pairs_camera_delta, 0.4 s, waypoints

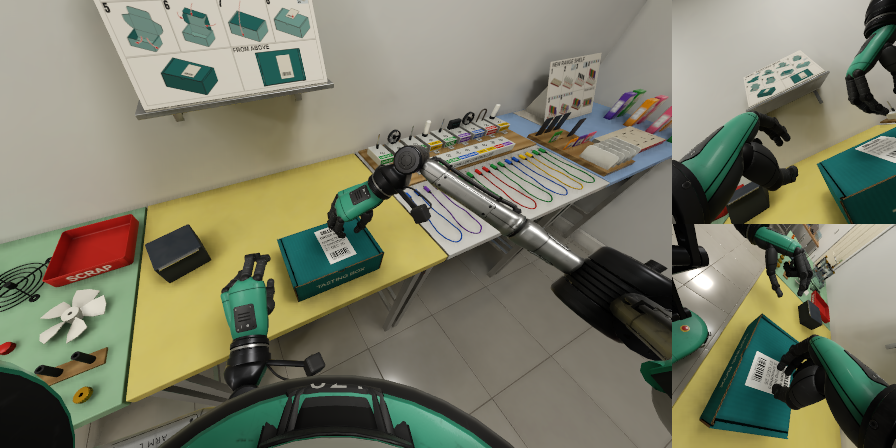R 34 16 561, -4 52 85, -97 19 -16, 21, tips 15 29 124, 21 65 125, 4 65 125, -12 66 122, -27 67 109. L -145 101 481, -6 -30 95, 21 93 30, 39, tips 14 -20 124, 24 -74 125, 6 -74 126, -10 -40 66, -22 -39 60. Base. Head 0 48. Camera 1446, 0 -66 -75

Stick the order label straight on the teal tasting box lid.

R: position x=+70 y=-45 z=-4 rotation rx=-1.3 ry=-2.5 rz=+2.2 grip=+12 thumb thumb_x=+0 thumb_y=-8 thumb_z=+0 index index_x=+0 index_y=+8 index_z=+0 middle middle_x=+0 middle_y=+8 middle_z=+0 ring ring_x=+0 ring_y=+8 ring_z=+0 little little_x=+0 little_y=+8 little_z=+0 | L: position x=+0 y=+0 z=+0 grip=+1 thumb thumb_x=+0 thumb_y=+0 thumb_z=+0 index index_x=+0 index_y=+0 index_z=+0 middle middle_x=+0 middle_y=+0 middle_z=+0 ring ring_x=+0 ring_y=+0 ring_z=-1 little little_x=+0 little_y=+0 little_z=+0 | base forward=+0 left=+0 turn_left=+0.0
